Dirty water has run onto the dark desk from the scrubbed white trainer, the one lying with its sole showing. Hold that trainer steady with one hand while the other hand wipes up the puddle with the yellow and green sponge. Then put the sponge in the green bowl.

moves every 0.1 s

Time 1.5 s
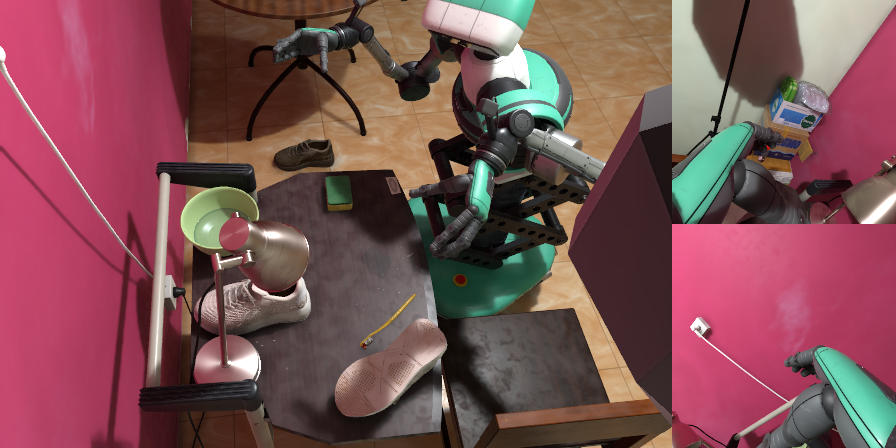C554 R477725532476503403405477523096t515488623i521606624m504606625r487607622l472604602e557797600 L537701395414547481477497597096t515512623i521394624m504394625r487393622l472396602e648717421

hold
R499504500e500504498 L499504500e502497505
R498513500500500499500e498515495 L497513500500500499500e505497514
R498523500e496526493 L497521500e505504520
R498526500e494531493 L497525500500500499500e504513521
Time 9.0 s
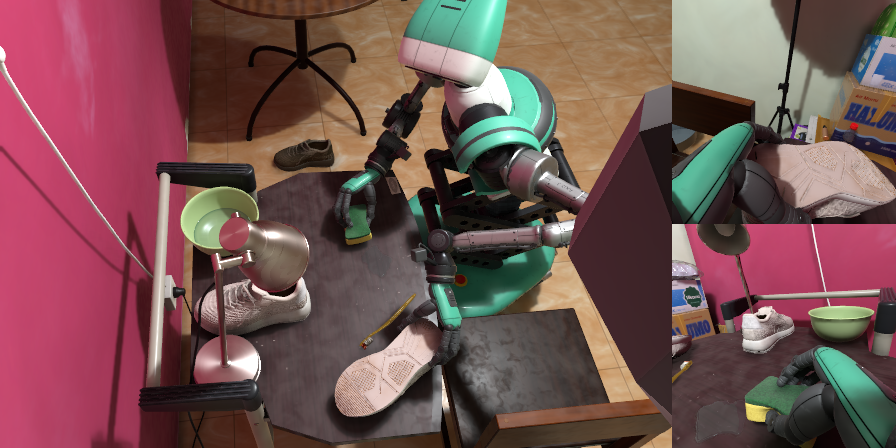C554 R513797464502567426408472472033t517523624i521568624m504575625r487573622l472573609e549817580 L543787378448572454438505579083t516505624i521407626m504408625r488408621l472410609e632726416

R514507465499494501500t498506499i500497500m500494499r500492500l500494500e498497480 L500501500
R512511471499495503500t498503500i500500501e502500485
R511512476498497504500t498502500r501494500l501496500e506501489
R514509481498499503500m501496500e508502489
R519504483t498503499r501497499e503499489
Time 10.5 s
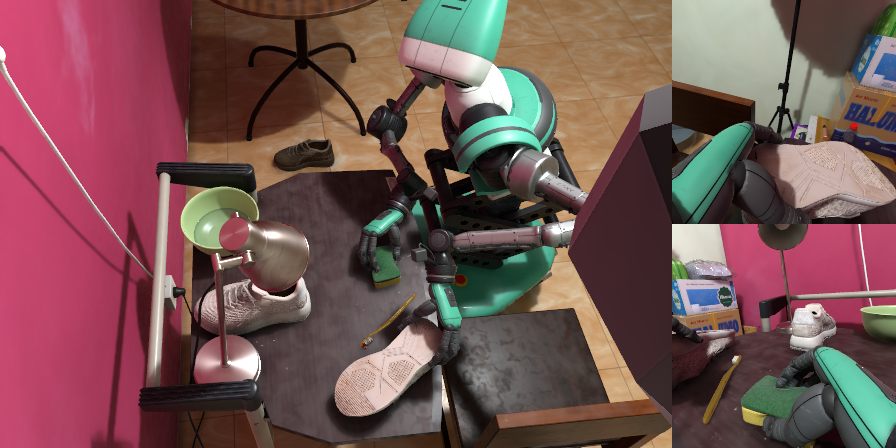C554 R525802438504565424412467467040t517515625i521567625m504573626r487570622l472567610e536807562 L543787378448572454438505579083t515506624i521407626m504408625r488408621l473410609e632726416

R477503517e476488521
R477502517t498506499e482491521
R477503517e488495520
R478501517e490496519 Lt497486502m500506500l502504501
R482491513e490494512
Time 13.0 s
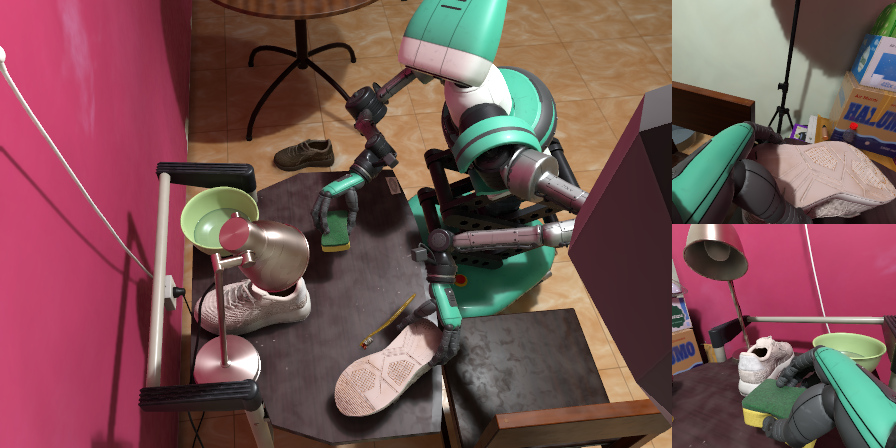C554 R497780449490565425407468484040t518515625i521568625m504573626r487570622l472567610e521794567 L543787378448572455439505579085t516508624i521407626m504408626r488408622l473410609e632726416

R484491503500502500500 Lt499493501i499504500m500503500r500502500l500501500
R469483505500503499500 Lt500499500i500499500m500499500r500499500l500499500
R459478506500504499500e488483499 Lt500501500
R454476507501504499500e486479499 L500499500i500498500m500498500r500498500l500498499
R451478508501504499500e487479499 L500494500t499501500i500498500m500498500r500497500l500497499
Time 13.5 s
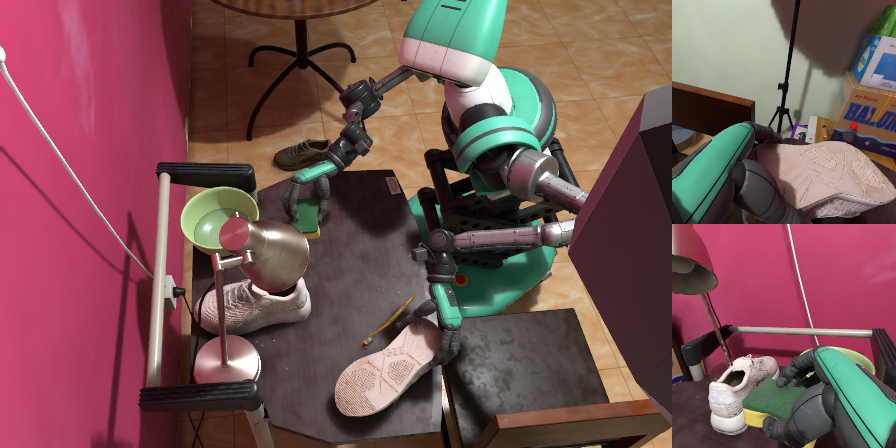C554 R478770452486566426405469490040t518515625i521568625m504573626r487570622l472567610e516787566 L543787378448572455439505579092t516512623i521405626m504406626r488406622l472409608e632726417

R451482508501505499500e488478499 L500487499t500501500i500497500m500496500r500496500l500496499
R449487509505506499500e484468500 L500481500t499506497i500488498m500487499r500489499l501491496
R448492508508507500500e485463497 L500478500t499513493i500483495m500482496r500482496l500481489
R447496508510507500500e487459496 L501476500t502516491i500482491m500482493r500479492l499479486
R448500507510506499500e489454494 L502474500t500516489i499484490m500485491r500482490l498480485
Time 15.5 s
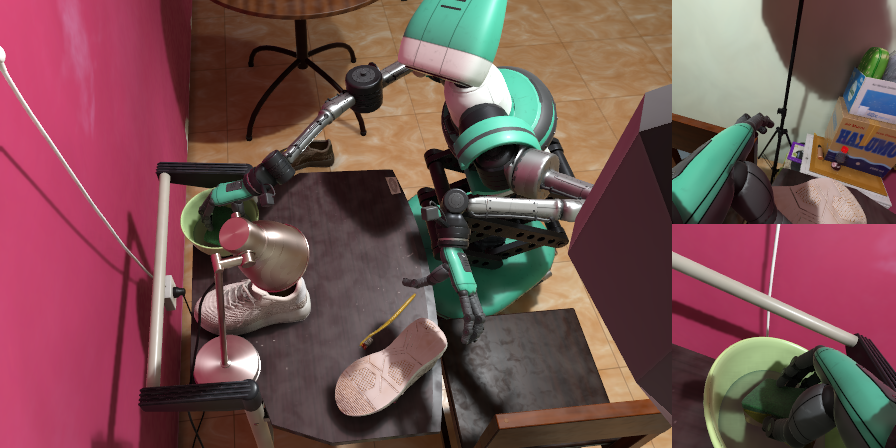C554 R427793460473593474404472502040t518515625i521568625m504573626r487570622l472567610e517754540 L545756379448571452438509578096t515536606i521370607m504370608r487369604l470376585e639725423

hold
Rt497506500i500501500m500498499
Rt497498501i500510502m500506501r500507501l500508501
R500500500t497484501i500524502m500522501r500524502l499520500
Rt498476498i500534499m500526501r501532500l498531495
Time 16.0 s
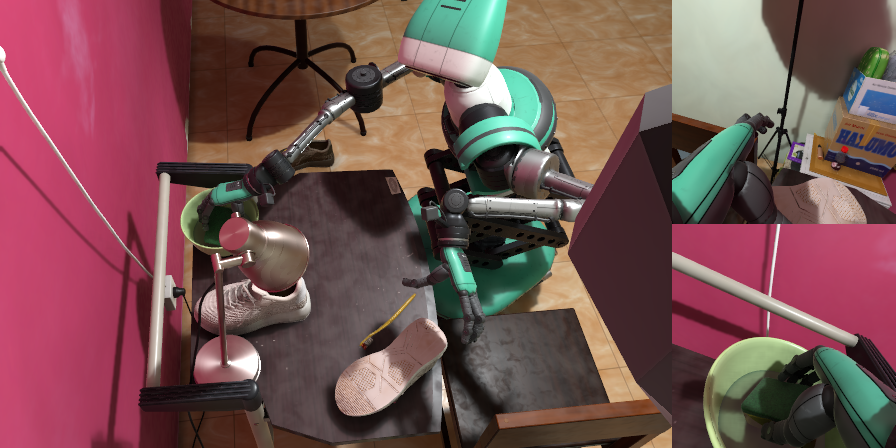C554 R427793460473593474404472502066t515505626i521585628m504586627r487585625l471581610e517754540 L545756379448571452438509578096t515536606i521370607m504370608r487369604l470376585e639725423

Rt499477497i500526497m500526498r501525498l500523494
Rt500487497i500515497r501515497l502514494
Rl502508496
Rr500503499l501504498
hold
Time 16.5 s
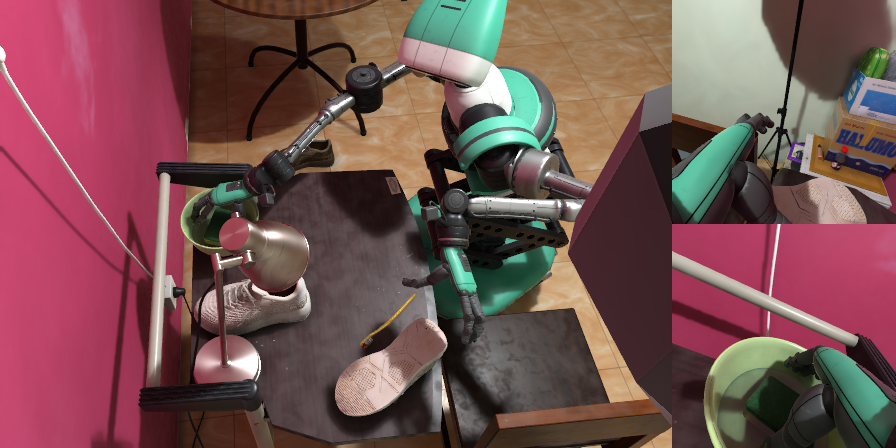C554 R427793460473593474404472502096t515488623i521604625m504607625r488607621l472603603e517754540 L545756379448571452438509578096t515536606i521370607m504370608r487369604l470376585e639725423

Rl500501499
Rl500502499
hold
hold
hold
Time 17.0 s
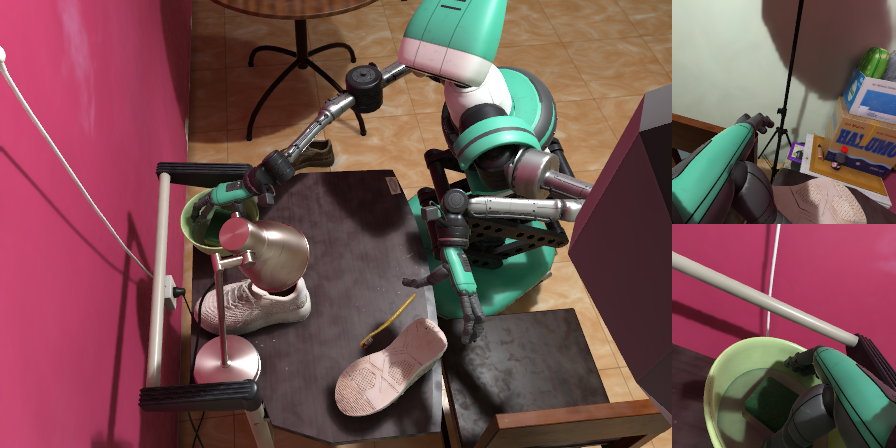C554 R427793460473593474404472502096t515488623i521604625m504607625r488607621l472605602e517754540 L545756379448571452438509578096t515536606i521370607m504370608r487369604l470376585e639725423

hold
hold
hold
hold
hold
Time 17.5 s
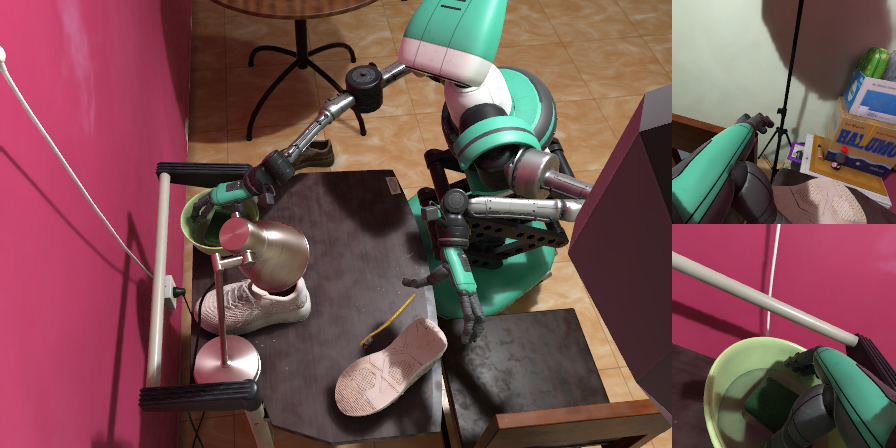C554 R427793460473593474404472502096t515488623i521604625m504607625r488607621l472604602e517754540 L545756379448571452438509578096t515536606i521370607m504370608r487369604l470376585e639725423

hold
hold
hold
hold
hold
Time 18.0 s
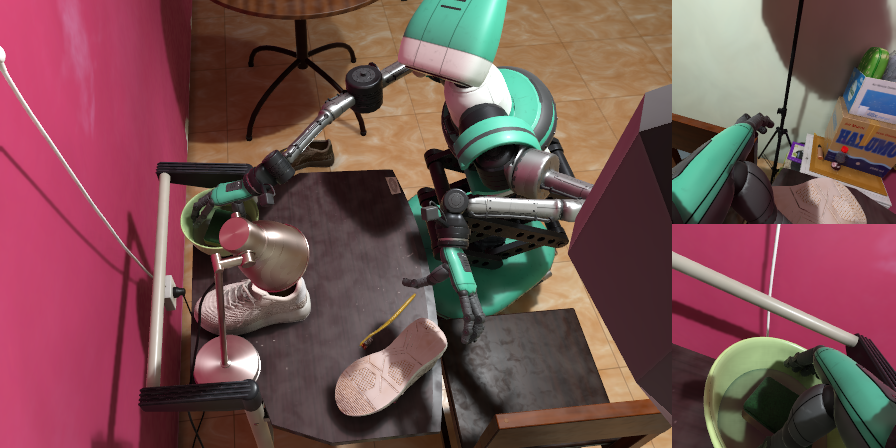C554 R427793460473593474404472502096t515488623i521604625m504607625r488607621l472604602e517754540 L545756379448571452438509578096t515536606i521370607m504370608r487369604l470376585e639725423

hold
hold
hold
hold
hold
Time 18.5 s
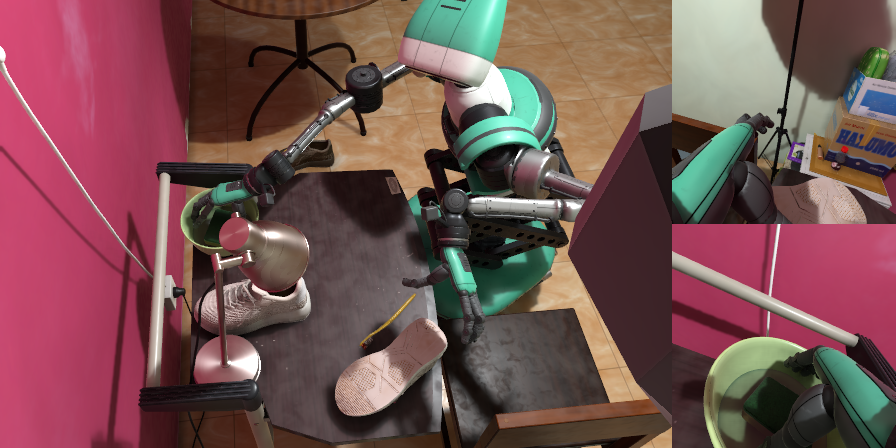C554 R427793460473593474404472502096t515488623i521604625m504607625r488607621l472604602e517754540 L545756379448571452438509578096t515536606i521370607m504370608r487369604l470376585e639725423

hold
hold
hold
hold
hold
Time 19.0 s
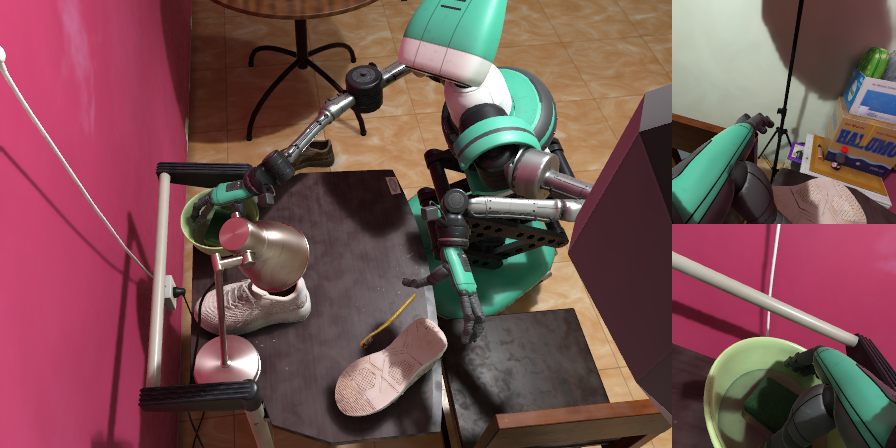C554 R427793460473593474404472502096t515488623i521604625m504607625r488607621l472604602e517754540 L545756379448571452438509578096t515536606i521370607m504370608r487369604l470376585e639725423

hold
hold
hold
hold
hold
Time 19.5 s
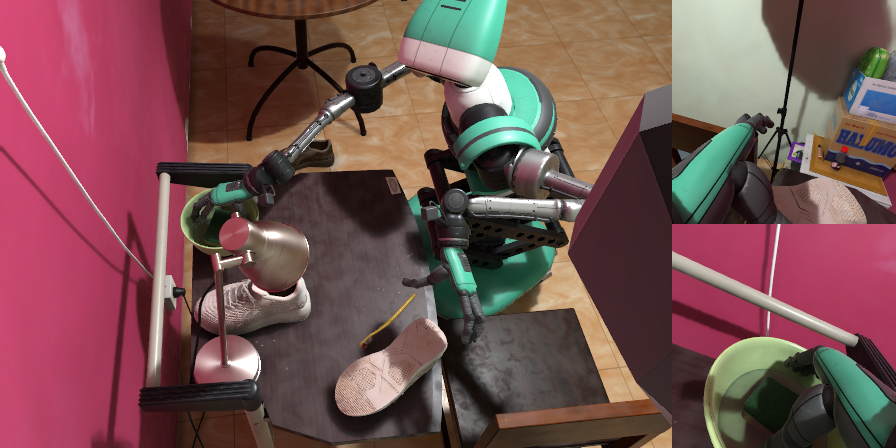C554 R427793460473593474404472502096t515488623i521604625m504607625r488607621l472604602e517754540 L545756379448571452438509578096t515536606i521370607m504370608r487369604l470376585e639725423

hold
hold
hold
hold
hold
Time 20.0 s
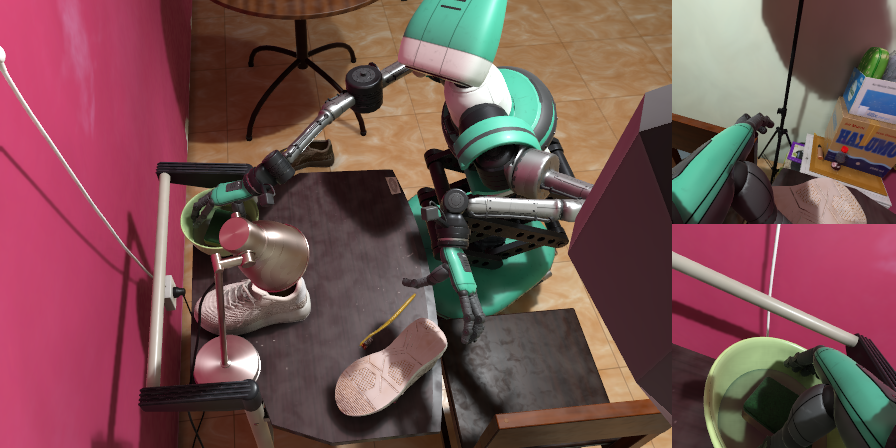C554 R427793460473593474404472502096t515488623i521604625m504607625r488607621l472604602e517754540 L545756379448571452438509578096t515536606i521370607m504370608r487369604l470376585e639725423

hold
hold
hold
hold
hold
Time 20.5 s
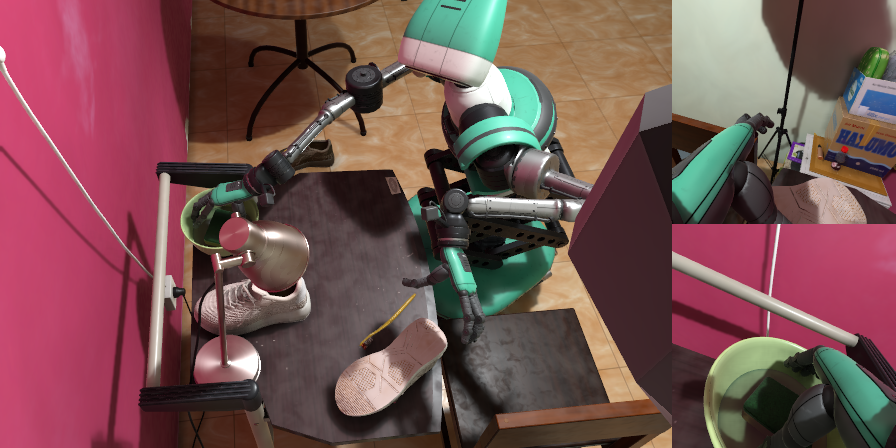C554 R427793460473593474404472502096t515488623i521604625m504607625r488607621l472604602e517754540 L545756379448571452438509578096t515536606i521370607m504370608r487369604l470376585e639725423

hold
hold
hold
R500497500
R501485500499500500500
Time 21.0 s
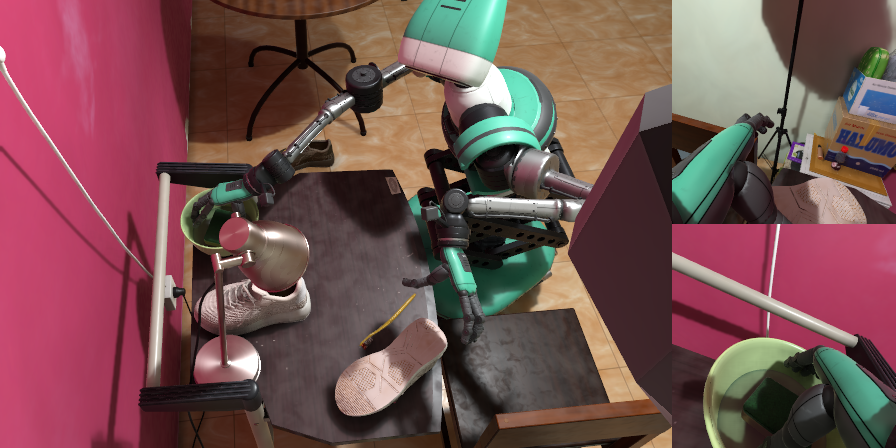C554 R427792460473593474404473502096t515488623i521604625m504607625r488607621l472604602e517754540 L545756379448571452438509578096t515536606i521370607m504370608r487369604l470376585e639725423

R503470500498499500500
R505458500497499500500
R508451500496499500500
R514451499494498499500e490476521
R521456498491498498500e489475526
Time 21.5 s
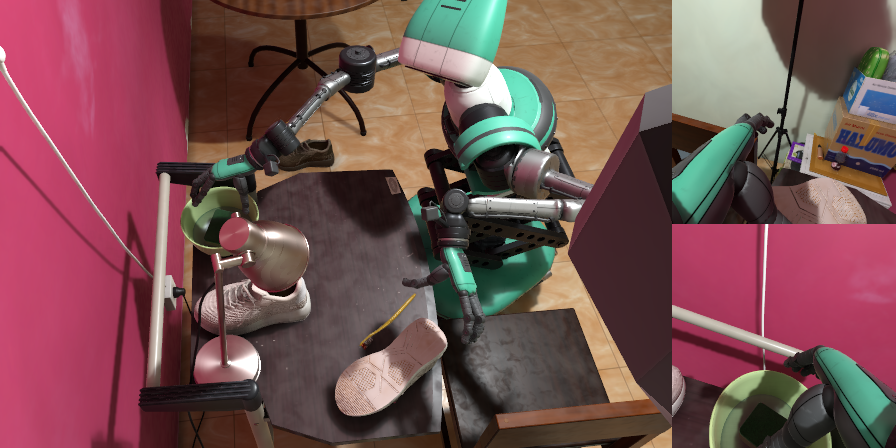C554 R432769459474590466404473502096t515488623i521604625m504607625r488607621l472604602e512744548 L545756379448571452438509578096t515536606i521370607m504370608r487369604l470376585e639725423

R527464498487497497500e488479533
R532472497485496495500e489484534
R533478498485496495500e490492530
R532482497486496495500e493497526
R528486496488497496500
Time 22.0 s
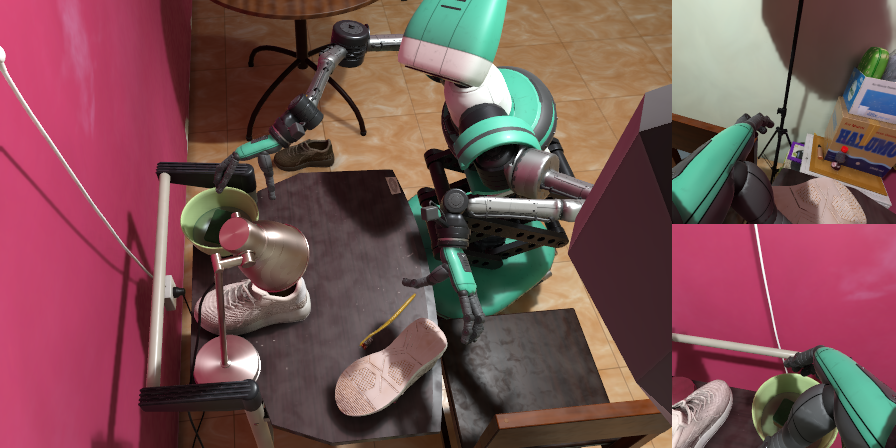C554 R449754457482579442402480502096t515488623i521604625m504607625r488607621l472604602e507737564 L545756379448571452439509578096t515536606i521370607m504370608r487369604l470376585e639725423

R523488496490497496500
R514494498494498497500
hold
hold
hold
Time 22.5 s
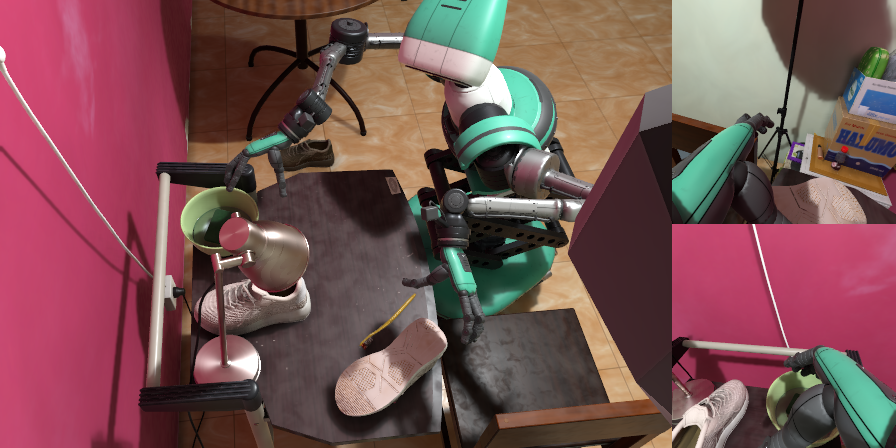C554 R454752456486575436401483502096t515488623i521604625m504607625r488607621l472604602e506738568 L545756379448571452439509578096t515536606i521370607m504370608r487369604l470376585e639725423

hold
hold
hold
hold
hold
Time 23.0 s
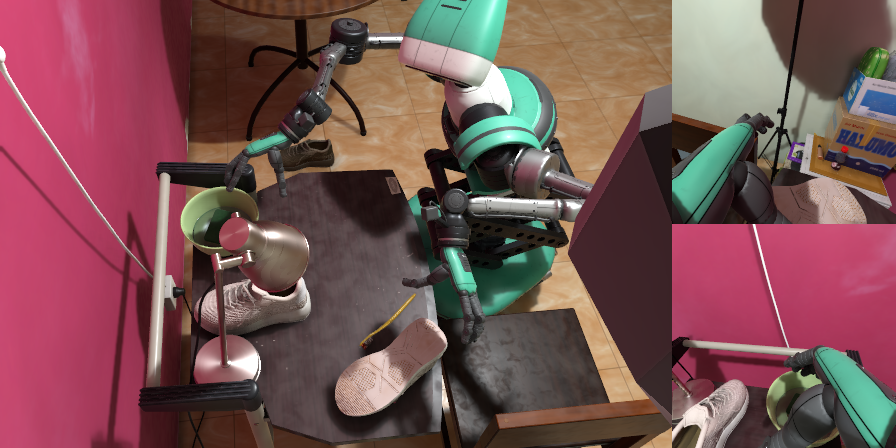C554 R454752456486575436401483502096t515488623i521604625m504607625r488607621l472604602e506738568 L545756379448571452438509578096t515536606i521370607m504370608r487369604l470376585e639725423

hold
hold
hold
hold
hold
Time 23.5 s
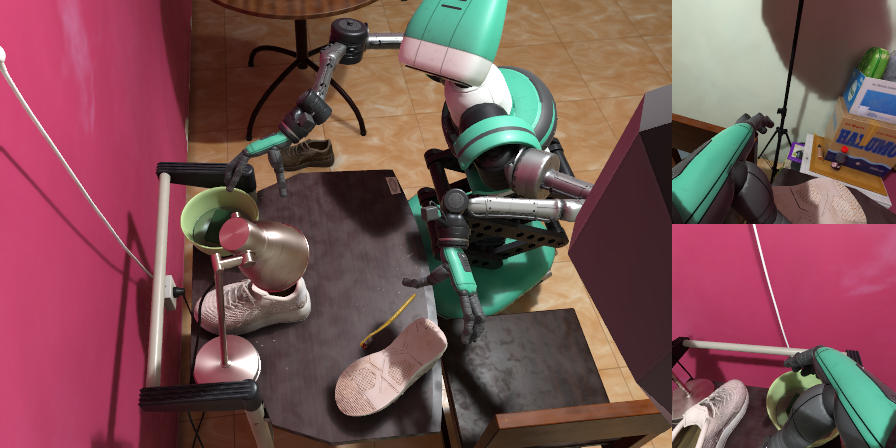C554 R454752456486575436401483502096t515488623i521604625m504607625r488607621l472604602e506738568 L545756379448571452438509578096t515536606i521370607m504370608r487369604l470376585e639725423

hold
hold
hold
hold
hold
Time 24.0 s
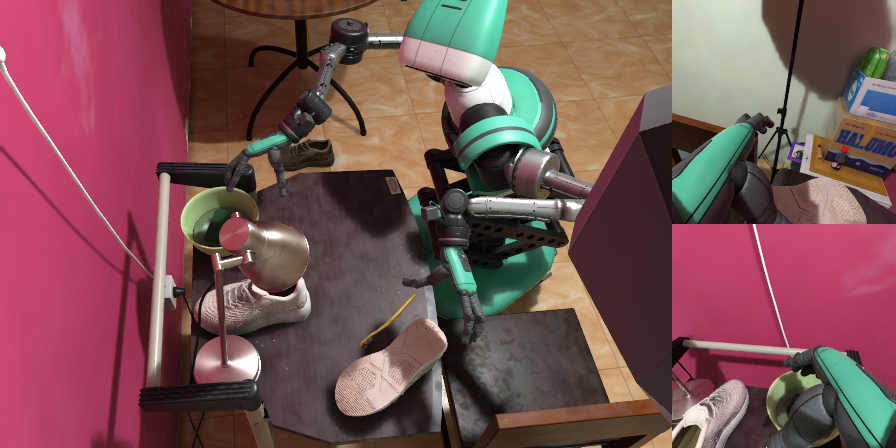C554 R454752456486575436401483502096t515488623i521604625m504607625r488607621l472604602e506738568 L545756379448571452438509578096t515536606i521370607m504370608r487369604l470376585e639725423

hold
hold
hold
hold
hold
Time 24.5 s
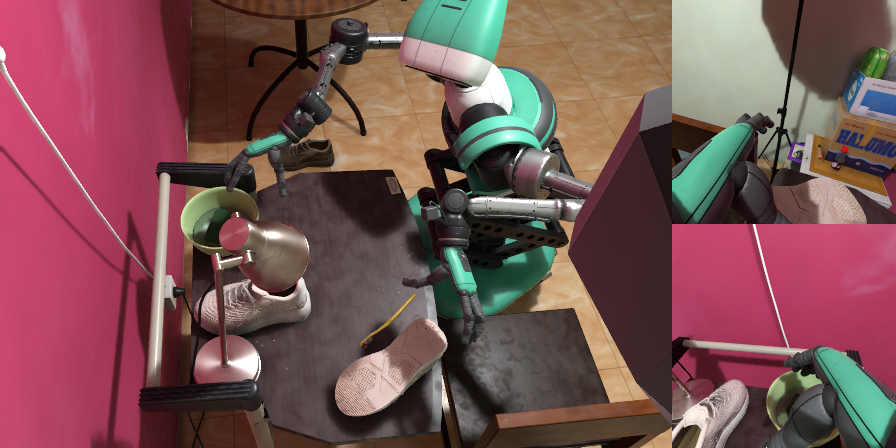C554 R454752456486575436401483502096t515488623i521604625m504607625r488607621l472604602e506738568 L545756379448571452438509578096t515536606i521370607m504370608r487369604l470376585e639725423

hold
hold
hold
hold
hold
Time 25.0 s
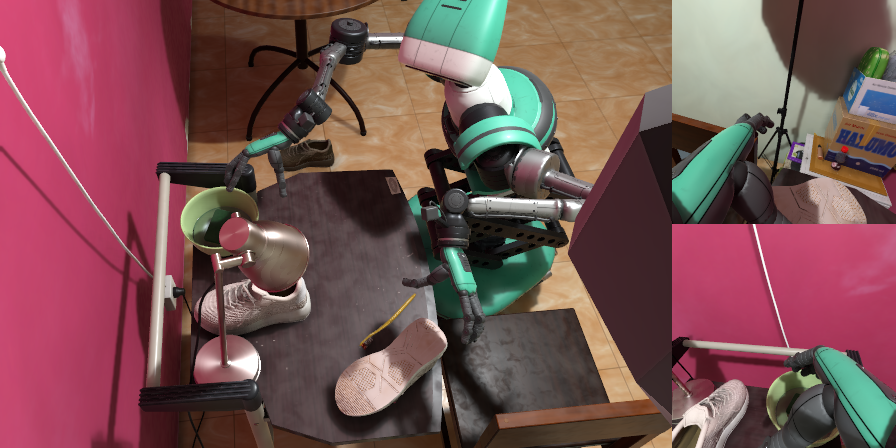C554 R454752456486575436401483502096t515488623i521604625m504607625r488607621l472604602e506738568 L545756379448571452438509578096t515536606i521370607m504370608r487369604l470376585e639725423

hold
hold
hold
hold
hold
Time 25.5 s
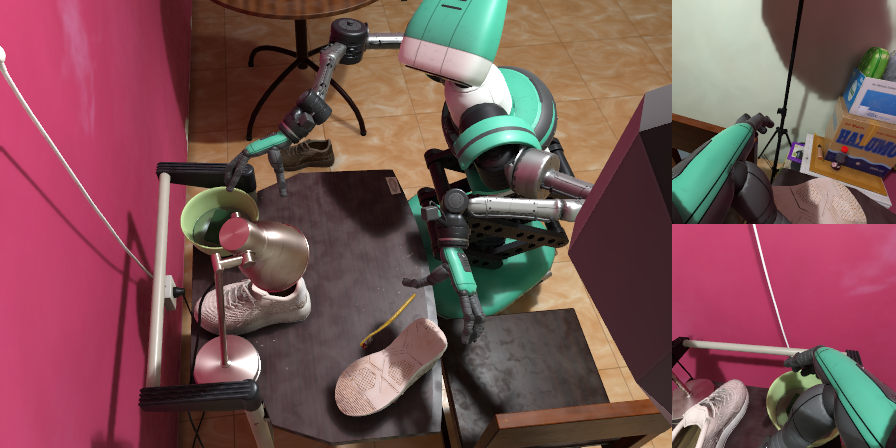C554 R454752456486575436401483502096t515488623i521604625m504607625r488607621l472604602e506738568 L545756379448571452438509578096t515536606i521370607m504370608r487369604l470376585e639725423

hold
hold
hold
hold
hold
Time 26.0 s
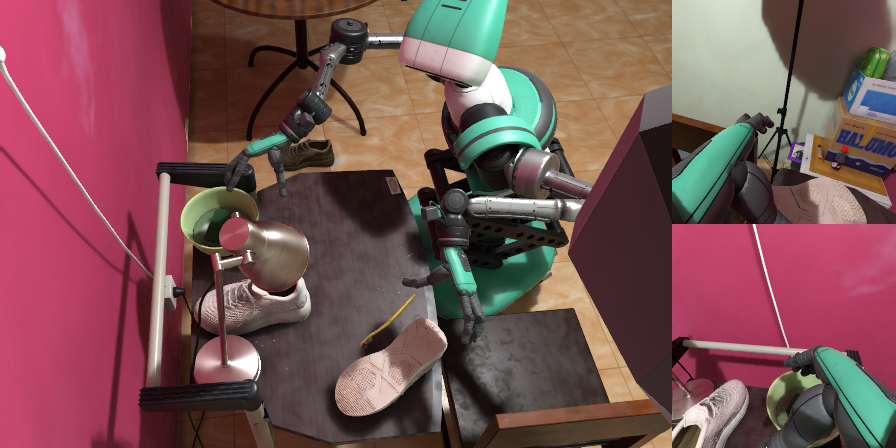C554 R454752456486575436401483502096t515488623i521604625m504607625r488607621l472604602e506738568 L545756379448571452438509578096t515536606i521370607m504370608r487369604l470376585e639725423

done
